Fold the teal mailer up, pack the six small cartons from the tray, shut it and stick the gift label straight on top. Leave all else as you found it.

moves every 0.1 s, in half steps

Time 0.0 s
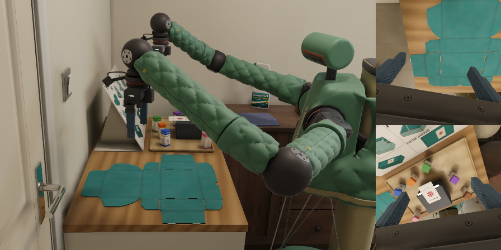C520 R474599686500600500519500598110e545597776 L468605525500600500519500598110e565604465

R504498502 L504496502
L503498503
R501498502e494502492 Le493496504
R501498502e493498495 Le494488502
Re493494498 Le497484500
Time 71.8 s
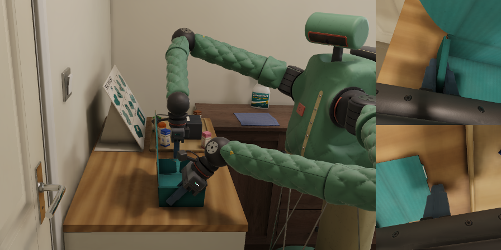C520 R496662607500600500494500600000e502565726 L491658517434575496494500600009e627605443

R501498486497500500500e493504477
R502490487489500499500
R502484493477500498500
R502480496467500499500
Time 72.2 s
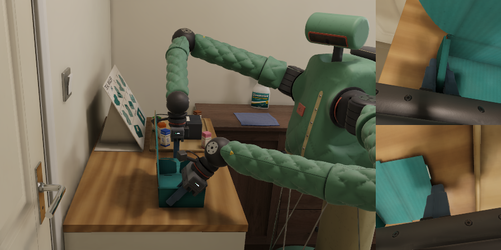C520 R496661605501600493494507600000e502567729 L491658516434575496494501600009e627605443

R502476496462500498500
R502474490465500498500
R501474483466502500500
R504474473469500500500e505530527
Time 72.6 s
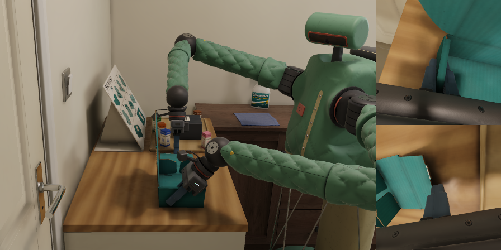C520 R496657603502594467495533594000e506574743 L491658516434575495494501600009e628605442

R504476465475500498500e498522507
R505482456480500498500
R505486454486500499500
R504474458497500500500
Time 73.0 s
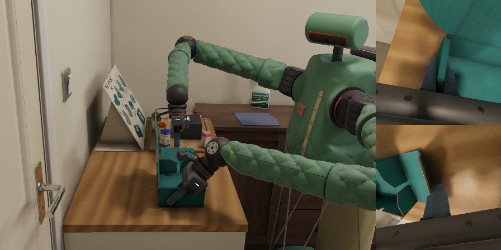C520 R496652595503589455495545589000e505576743 L491659517434575496494501600009e627605442

R505460462510500502500
R505452456523500502500
R505454454531500503500e481440391
R505466459528502505500e487442398
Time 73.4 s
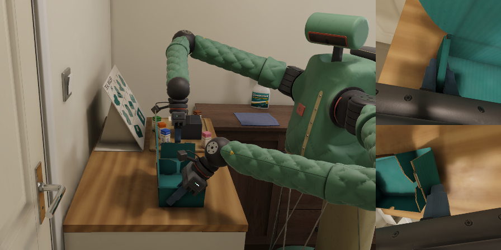C520 R497644586502595468494532595000e502566727 L491658517434575496494501600009e627605442

R507478468522502508500e493454414
R509486477519502507500
R508486478521502509500
R509490477521500509500
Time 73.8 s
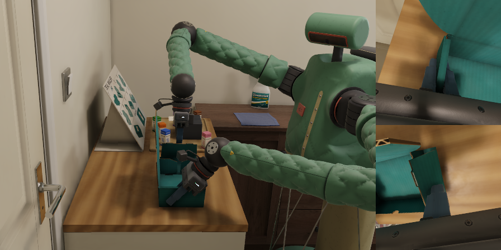C520 R498640579496599484495516599000e502556711 L491658517434575496495500600009e627605442

R509492477519500507500
R509494477519500507500
R509494479518500509500
R505496488
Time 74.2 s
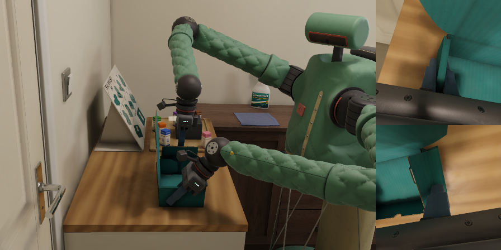C520 R499639574490599498494502600000e503549697 L491658517434575497495500600009e627605442

R503498497504500502500
hold
hold
R503498503500500500540
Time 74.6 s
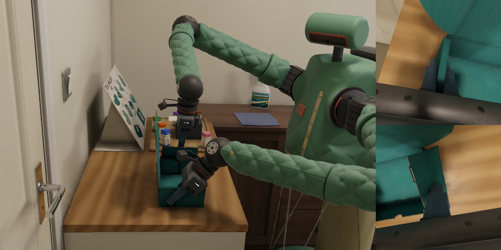C520 R500639573489599500494500600000e503549695 L491658517434575497495500600009e627605443

R503498503500500500540
R503500503500500500540
R503500503500500500532
hold
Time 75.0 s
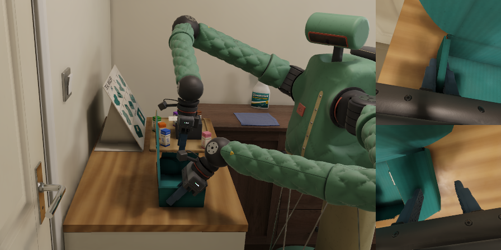C520 R500639573489599500494500600060e503549695 L491658517434575496495500600009e627605443

hold
hold
R501500502
R500504500498500504500
R497512490499500511500
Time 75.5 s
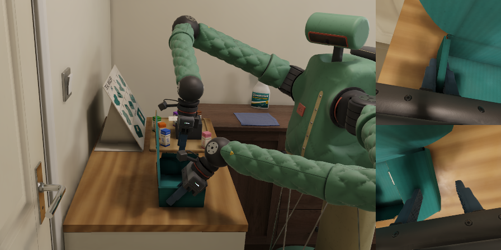C520 R500639573488599499494500600060e503549695 L491658517434575496495500600009e627605443

R493518482500500516500e501496457
R489524481500500521500
R487528485499500524500
R484530493498500525500
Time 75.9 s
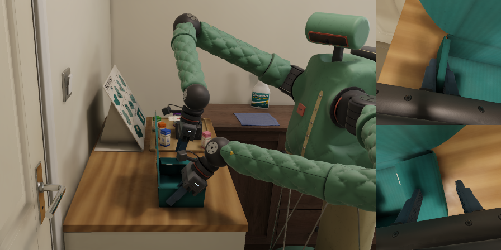C520 R497645569474597499494500600060e504546688 L491659517434575496494500600009e627604443

R480528498499500527500
R477528501499500530500
R477528501499500533500
R477528504497500534500
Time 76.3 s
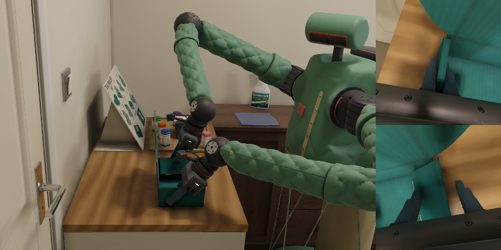C520 R493651568454589498494500600060e505544681 L491659517434575495493500600009e627605443

R477528507499500533500e504502455
R481530508499500530500
R484524509499500527500
R491516508499500517500
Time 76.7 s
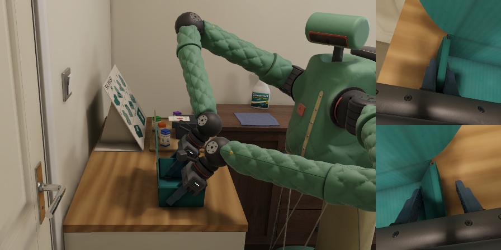C520 R488658569435576496494500600060e506544674 L491659517434575496493500600009e627605443

hold
hold
R500500503500500500460
R500500503500500500460
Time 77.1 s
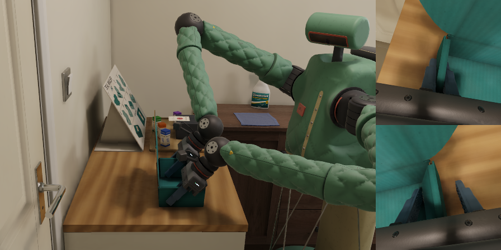C520 R488658569434575495494500600056e506544674 L491659517434575496493500600009e626605443

R500500503501500502460
R500500503501502502463
R498502510
R498504507
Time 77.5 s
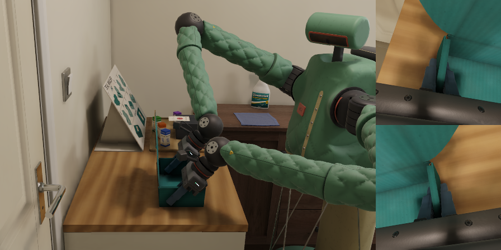C520 R488658569434575495494501600009e506544675 L491659517434575496494500600009e626605443

R500506503503500503497 L500500503
R498510501 L500504503
R498518501 L500510503
R498526501 L500516503
